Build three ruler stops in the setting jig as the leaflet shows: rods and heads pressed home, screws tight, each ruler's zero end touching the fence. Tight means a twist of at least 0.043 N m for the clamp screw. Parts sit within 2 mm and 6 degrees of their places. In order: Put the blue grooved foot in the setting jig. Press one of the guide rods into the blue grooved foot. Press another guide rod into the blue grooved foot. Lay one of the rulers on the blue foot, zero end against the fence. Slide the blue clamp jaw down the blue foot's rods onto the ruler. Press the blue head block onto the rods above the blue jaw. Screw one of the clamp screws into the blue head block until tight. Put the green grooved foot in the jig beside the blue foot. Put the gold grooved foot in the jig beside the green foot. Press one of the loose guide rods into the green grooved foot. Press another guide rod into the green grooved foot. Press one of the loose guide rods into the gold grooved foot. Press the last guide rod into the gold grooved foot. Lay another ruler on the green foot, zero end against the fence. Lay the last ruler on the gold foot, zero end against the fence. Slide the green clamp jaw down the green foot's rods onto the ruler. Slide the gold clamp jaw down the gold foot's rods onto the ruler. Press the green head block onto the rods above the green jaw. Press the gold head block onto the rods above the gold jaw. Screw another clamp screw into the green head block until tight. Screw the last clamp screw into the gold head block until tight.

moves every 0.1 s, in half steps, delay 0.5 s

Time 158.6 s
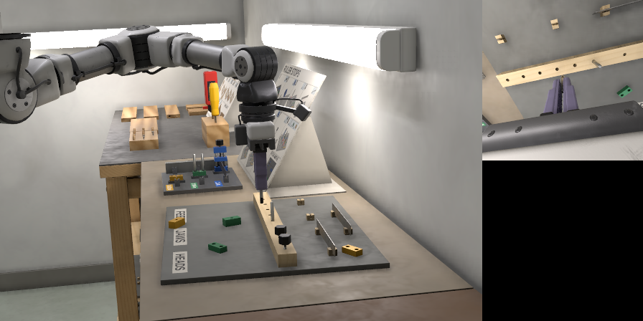C512 R502580571500600500509500400005e442514634

R444500601
R444500601
R443500600500498500500
R441500601
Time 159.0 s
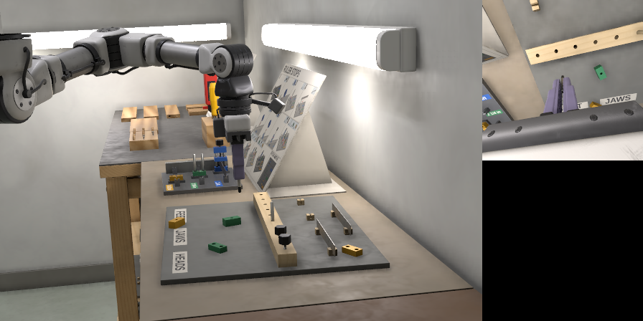C512 R491580591500600500510500401005e423514646

R443500602500498500500
R443500602
R444502601502498501500
R444502601
